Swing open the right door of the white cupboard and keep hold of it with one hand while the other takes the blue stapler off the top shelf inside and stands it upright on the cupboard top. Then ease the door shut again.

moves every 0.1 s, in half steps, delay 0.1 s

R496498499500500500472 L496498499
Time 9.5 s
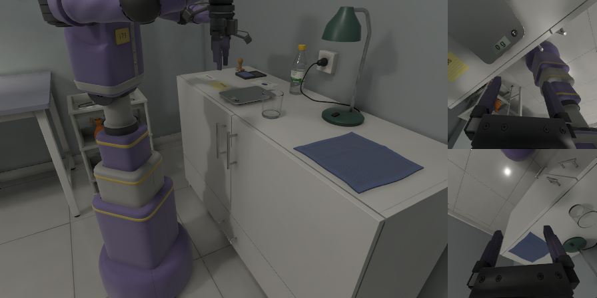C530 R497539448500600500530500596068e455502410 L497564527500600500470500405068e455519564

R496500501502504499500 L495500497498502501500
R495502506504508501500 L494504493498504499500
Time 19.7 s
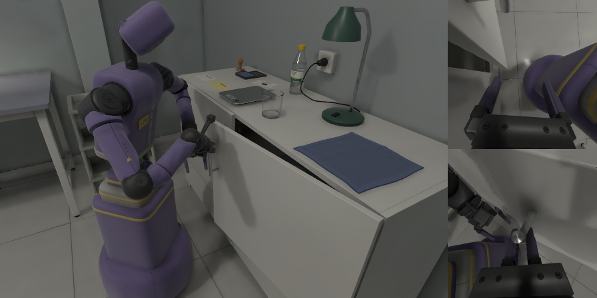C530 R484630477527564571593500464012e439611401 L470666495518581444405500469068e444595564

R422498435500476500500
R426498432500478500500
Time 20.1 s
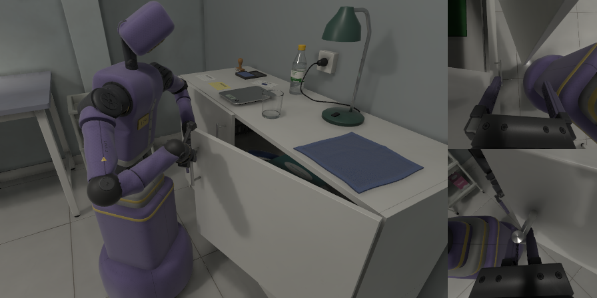C530 R466630460513564576598500483012e420601383 L470666495518581444405500469068e444595564

R440500432498490501500
R445500435498492501500
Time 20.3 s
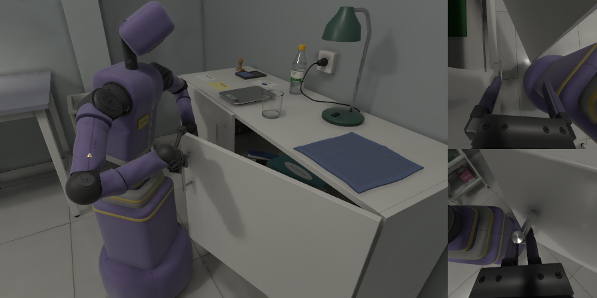C530 R459630451510564576599500487012e412594379 L470666495518581444405500469068e444595564

R450500438
R455500438500498500500
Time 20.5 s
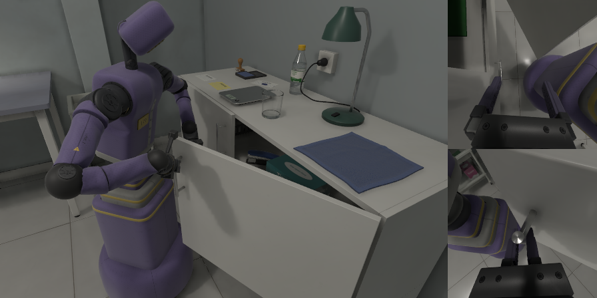C530 R454630444509564576599500489012e405586376 L470666495518581444405500469068e444595564

R459500439
R461500441498500501500
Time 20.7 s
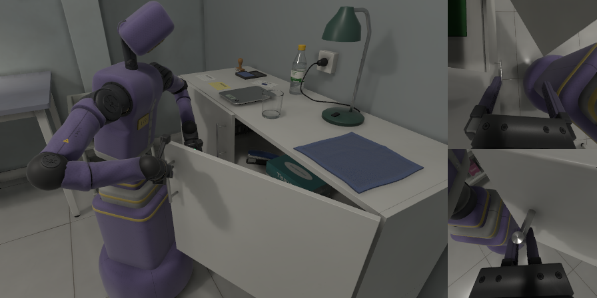C530 R450630437508564577599500490012e400579375 L469666495518581444405500469068e444595564

R463500440498502501500
R465500437498504501500
